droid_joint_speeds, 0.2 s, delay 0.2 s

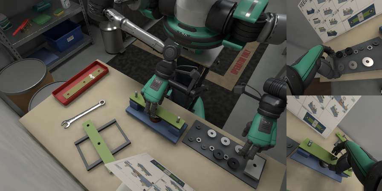R joints 112 13 -102 109 -116 83 -80, 446 77 947, -1 -1 -100, 100 0 -1, 40, tips 15 18 125, 23 73 125, 7 72 126, -10 43 56, -22 42 51. L joints 103 113 -99 138 59 -61 47, 378 405 924, 0 0 -100, -96 -27 0, 61, tips 15 -8 124, 23 -85 126, 6 -84 125, -10 -40 66, -21 -39 60. Torso joints 228. Base. Camera 772 282 1542, -46 -38 -80, -60 80 -3

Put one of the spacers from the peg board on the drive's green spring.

[0.14, 0.67, 0.06, 0.53, 0.10, 0.06, -0.09, 0.43, 0.000, 0.006, 0.000, 0.000, 0.000, 0.000, 0.000, 0.000, 0.000, 0.000, -0.009, 0.006, 0.000, -0.006, 0.014, -0.07, 0.00, -0.10, -0.02, -0.14, 0.12, 0.07, 0.51, 0.000, -0.008, 0.000, 0.000, 0.005, 0.000, 0.000, 0.011, 0.000, 0.000, 0.000, 0.000, 0.000, 0.000, 0.000, 0.000, 0.000, 0.000, 0.00]
